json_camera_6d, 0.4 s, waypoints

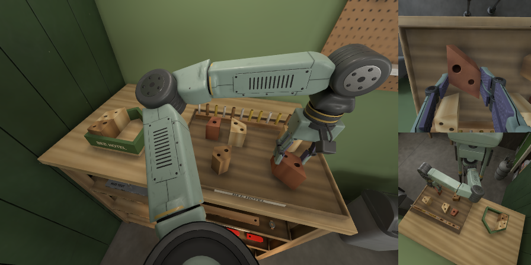R 260 69 427, 1 71 70, -98 -15 16, 55. Base. Head 2 45. Camera 450, 0 -71 -70
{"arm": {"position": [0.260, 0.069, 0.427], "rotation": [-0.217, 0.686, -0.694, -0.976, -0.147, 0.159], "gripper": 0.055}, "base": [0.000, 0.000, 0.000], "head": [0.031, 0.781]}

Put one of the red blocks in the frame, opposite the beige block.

{"arm": {"position": [0.222, 0.008, 0.385], "rotation": [0.021, 0.697, -0.717, -1.000, 0.022, -0.008], "gripper": 0.046}, "base": [0.000, 0.000, 0.000], "head": [0.032, 0.781]}
